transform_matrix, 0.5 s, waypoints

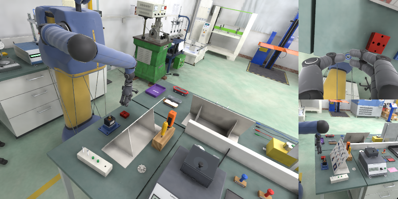R 572 12 49, 0 0 -100, 23 -97 0, 9, tips 0 -19 159, 15 12 160, -15 14 161. Base. Camera 1223 -785 826, -40 72 -57, 80 57 15
matrix: 0.973 0.232 -0.003 0.572 0.232 -0.973 -0.004 0.012 -0.004 0.003 -1.000 0.049; gripper: 0.009; thumb: 0.000 -0.019 0.159; index: 0.015 0.012 0.160; middle: -0.015 0.014 0.161
base: 0.000 0.000 0.000

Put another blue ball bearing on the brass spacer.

matrix: 0.973 0.232 -0.009 0.614 0.232 -0.973 -0.003 -0.151 -0.010 0.001 -1.000 0.139; gripper: 0.000; thumb: 0.000 -0.016 0.157; index: 0.015 0.010 0.159; middle: -0.015 0.011 0.159
